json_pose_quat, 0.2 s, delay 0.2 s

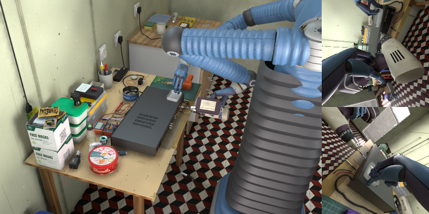R 587 -120 88, 14 29 -95, 3 95 30, 1, tips 14 31 144, 24 48 142, 7 48 142, -9 32 65. L 341 56 114, 9 57 -82, -99 0 -11, 33, tips 10 -17 146, 22 -70 142, 6 -62 142, -9 -69 137. Camera 234 1358 1071, 24 -78 -59, -95 -31 3
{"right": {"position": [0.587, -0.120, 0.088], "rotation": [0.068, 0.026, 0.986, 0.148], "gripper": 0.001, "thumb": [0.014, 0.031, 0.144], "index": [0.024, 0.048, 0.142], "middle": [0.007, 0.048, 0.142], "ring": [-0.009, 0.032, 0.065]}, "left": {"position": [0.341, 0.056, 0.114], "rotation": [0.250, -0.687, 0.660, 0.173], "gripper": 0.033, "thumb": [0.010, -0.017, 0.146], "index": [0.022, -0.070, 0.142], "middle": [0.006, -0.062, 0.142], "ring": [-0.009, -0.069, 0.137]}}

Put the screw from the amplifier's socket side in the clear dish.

{"right": {"position": [0.580, -0.120, 0.104], "rotation": [0.070, 0.025, 0.986, 0.146], "gripper": 0.000, "thumb": [0.015, 0.038, 0.144], "index": [0.023, 0.045, 0.141], "middle": [0.006, 0.044, 0.140], "ring": [-0.009, 0.034, 0.061]}, "left": {"position": [0.342, 0.055, 0.118], "rotation": [0.253, -0.692, 0.656, 0.164], "gripper": 0.018, "thumb": [0.014, -0.045, 0.144], "index": [0.021, -0.054, 0.137], "middle": [0.006, -0.054, 0.138], "ring": [-0.011, -0.063, 0.136]}}
